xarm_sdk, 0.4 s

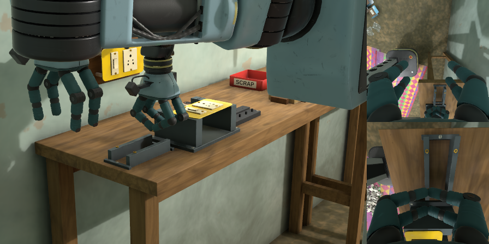R 422 42 49, -1 -1 -100, 100 0 -1, 0, tips 19 -6 109, 19 7 110, -19 6 109, -19 -6 109. L 380 329 164, 0 0 -100, 100 0 0, 75, tips 19 46 131, 19 -45 131, -19 -45 131, -19 45 131. Base. Camera -311 898 434, 59 -75 -31, -79 -62 0
right.set_servo_cartesian([421.9, 42.2, 49.3, -179.6, 0.6, 90.0])
right.set_gripper_position(0)
right.move_thumb(18.6, -6.0, 109.1)
right.move_index(18.6, 6.9, 109.6)
right.move_middle(-18.6, 5.8, 108.8)
right.move_ring(-18.6, -5.5, 108.8)
left.set_servo_cartesian([379.9, 329.3, 164.2, -179.8, -0.2, 89.7])
left.set_gripper_position(568)
left.move_thumb(18.6, 45.5, 130.9)
left.move_index(18.6, -45.2, 130.9)
left.move_middle(-18.6, -45.3, 131.3)
left.move_ring(-18.6, 45.3, 131.0)
base.move(0.0, 0.0, 0.0)

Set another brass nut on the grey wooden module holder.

right.set_servo_cartesian([422.3, 49.6, 24.8, -180.1, 0.1, 90.0])
right.set_gripper_position(1)
right.move_thumb(18.6, -1.3, 106.0)
right.move_index(18.6, -0.2, 104.3)
right.move_middle(-18.6, 0.3, 104.9)
right.move_ring(-18.6, 0.1, 105.0)
left.set_servo_cartesian([379.7, 328.6, 164.4, -179.8, -0.1, 89.7])
left.set_gripper_position(571)
left.move_thumb(18.6, 45.7, 130.9)
left.move_index(18.6, -45.6, 130.9)
left.move_middle(-18.6, -45.6, 131.3)
left.move_ring(-18.6, 45.7, 131.0)
